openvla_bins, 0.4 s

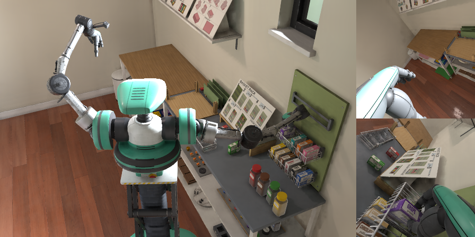R 637 56 1907, 24 72 65, -38 -54 75, 12, tips 15 29 124, 15 66 125, 7 45 63, -10 42 56, -22 41 51. L -429 -371 1780, 4 80 60, -1 60 -80, 96, tips 15 12 123, 21 -106 124, 4 -106 125, -13 -107 122, -28 -104 102. Base. Camera 1543, -4 -80 -60

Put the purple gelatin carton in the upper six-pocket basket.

128 128 128 128 128 128 43 127 112 132 126 143 132 128 128 128 128 128 128 128 128 128 128 128 128 128 128 128 255 128 128 128 128 128 128 128 128 128 128 128 128 128 128 128 128 128 128
